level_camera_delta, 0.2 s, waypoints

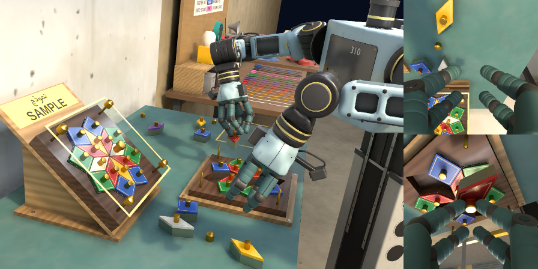R 143 383 1064, 28 91 -31, 75 0 66, 9, tips 18 -12 131, 19 13 131, -19 10 130, -19 -10 130. L 109 348 633, -41 91 11, -26 0 -97, 21, tips 19 19 131, 19 -19 131, -19 -19 131, -19 19 131. Base. Camera 522, 4 36 93, 99 -10 0

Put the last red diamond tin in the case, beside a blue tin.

R528499444499476500491t500503499i500495499m500500500r500500500 L500500500500500500501t500500500i500500500m500500500r500500500 B500500500
